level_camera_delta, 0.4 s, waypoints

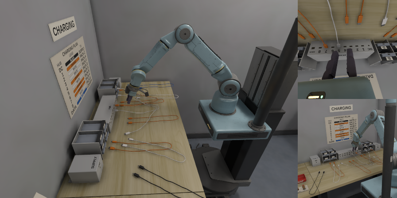R -137 572 872, -36 93 -9, 27 1 -96, 23. Base. Camera 707, -1 54 84, 100 2 0

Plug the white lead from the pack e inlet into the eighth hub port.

R543514375500486499500 B500500500
